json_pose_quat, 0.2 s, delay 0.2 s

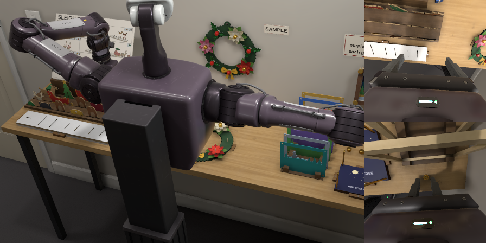R 259 -756 39, 24 0 -97, -1 -100 0, 27. L 372 422 210, 0 0 -100, 0 -100 0, 110. Base. Camera -958 -608 1242, 70 38 -60, 40 -91 -11
{"right": {"position": [0.259, -0.756, 0.039], "rotation": [0.001, 0.992, -0.004, 0.123], "gripper": 0.027}, "left": {"position": [0.372, 0.422, 0.210], "rotation": [0.000, 1.000, 0.000, -0.001], "gripper": 0.110}, "base": [0.000, 0.000, 0.000]}

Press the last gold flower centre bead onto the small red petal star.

{"right": {"position": [0.264, -0.757, 0.023], "rotation": [0.000, 0.992, -0.004, 0.123]}}
